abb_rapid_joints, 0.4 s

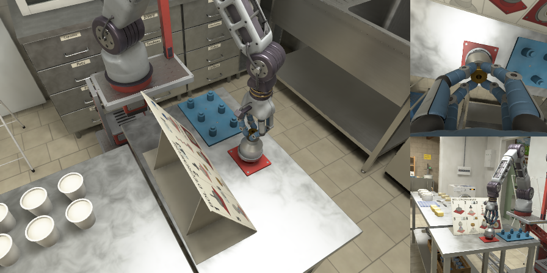R joints -27 31 111 0 38 -166, 693 235 996, 0 0 -100, -97 -23 0, 6, tips 19 -10 146, 18 12 147, -18 11 146, -18 -10 147. Torso joints 499. Base. Camera 1151 -187 1657, -58 32 -75, 49 87 -1
MoveAbsJ [-27.2,31.2,111.0,-0.4,37.7,-165.8], vmax, fine, tool0;
g_MoveTo 6.1;
Set_thumb [18.8,-10.3,146.4];
Set_index [18.4,11.8,146.6];
Set_middle [-18.4,11.0,146.1];
Set_ring [-18.4,-9.5,146.6];
Set_torso [498.6];
Set_base [0.0,0.0,0.0];

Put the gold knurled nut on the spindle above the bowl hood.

MoveAbsJ [-27.2,32.0,111.1,-0.5,36.8,-165.8], vmax, fine, tool0;
g_MoveTo 0.0;
Set_thumb [18.2,-5.6,144.5];
Set_index [18.4,3.8,143.6];
Set_middle [-18.4,3.4,143.3];
Set_ring [-18.4,-1.7,143.7];
Set_base [-0.1,-0.1,0.0];
